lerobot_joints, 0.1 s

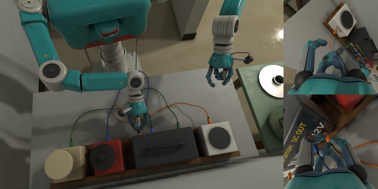R joints 96 14 -80 76 42 -86 -83, 602 33 61, 74 -13 -66, -65 12 -75, 0, tips 0 -24 123, 8 0 124, 0 -17 79, -8 0 123. L joints 102 96 -86 117 -99 56 46, 537 377 188, 66 -6 -75, 75 -5 66, 0, tips 0 -18 96, 21 0 123, 0 16 68, -21 0 123. Torso joints 293. Base. Camera 724 9 840, -32 9 -94, 26 97 1
{"right_j1.pos": 96.3, "right_j2.pos": 13.6, "right_j3.pos": -80.4, "right_j4.pos": 76.2, "right_j5.pos": 41.7, "right_j6.pos": -85.8, "right_j7.pos": -83.1, "right_grip.pos": 0, "right_thumb_x.pos": 0.0, "right_thumb_y.pos": -24.5, "right_thumb_z.pos": 123.4, "right_index_x.pos": 7.8, "right_index_y.pos": 0.0, "right_index_z.pos": 123.7, "right_middle_x.pos": 0.0, "right_middle_y.pos": -16.9, "right_middle_z.pos": 79.1, "right_ring_x.pos": -8.0, "right_ring_y.pos": 0.0, "right_ring_z.pos": 123.4, "left_j1.pos": 102.4, "left_j2.pos": 96.2, "left_j3.pos": -85.8, "left_j4.pos": 116.7, "left_j5.pos": -98.8, "left_j6.pos": 55.7, "left_j7.pos": 46.1, "left_grip.pos": 0, "left_thumb_x.pos": 0.0, "left_thumb_y.pos": -17.6, "left_thumb_z.pos": 95.7, "left_index_x.pos": 21.5, "left_index_y.pos": 0.0, "left_index_z.pos": 123.1, "left_middle_x.pos": 0.0, "left_middle_y.pos": 16.3, "left_middle_z.pos": 67.8, "left_ring_x.pos": -21.4, "left_ring_y.pos": 0.0, "left_ring_z.pos": 123.3, "t1.pos": 293.3, "forward.pos": 0.0, "left.pos": 0.0, "turn_left.pos": 0.0}

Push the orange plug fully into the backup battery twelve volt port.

{"right_j1.pos": 96.3, "right_j2.pos": 13.6, "right_j3.pos": -80.4, "right_j4.pos": 73.8, "right_j5.pos": 41.5, "right_j6.pos": -84.4, "right_j7.pos": -84.3, "right_grip.pos": 0, "right_thumb_x.pos": 0.0, "right_thumb_y.pos": -24.7, "right_thumb_z.pos": 123.4, "right_index_x.pos": 2.5, "right_index_y.pos": 0.0, "right_index_z.pos": 119.8, "right_middle_x.pos": 0.0, "right_middle_y.pos": -17.1, "right_middle_z.pos": 78.2, "right_ring_x.pos": 1.0, "right_ring_y.pos": 0.0, "right_ring_z.pos": 118.4, "left_j1.pos": 102.3, "left_j2.pos": 95.9, "left_j3.pos": -85.8, "left_j4.pos": 116.5, "left_j5.pos": -98.8, "left_j6.pos": 55.7, "left_j7.pos": 46.0, "left_grip.pos": 0, "left_thumb_x.pos": 0.0, "left_thumb_y.pos": -23.1, "left_thumb_z.pos": 85.2, "left_index_x.pos": 21.7, "left_index_y.pos": 0.0, "left_index_z.pos": 123.1, "left_middle_x.pos": 0.0, "left_middle_y.pos": 16.3, "left_middle_z.pos": 76.2, "left_ring_x.pos": -21.2, "left_ring_y.pos": 0.0, "left_ring_z.pos": 123.2, "t1.pos": 293.4, "forward.pos": 0.0, "left.pos": 0.0, "turn_left.pos": 0.0}
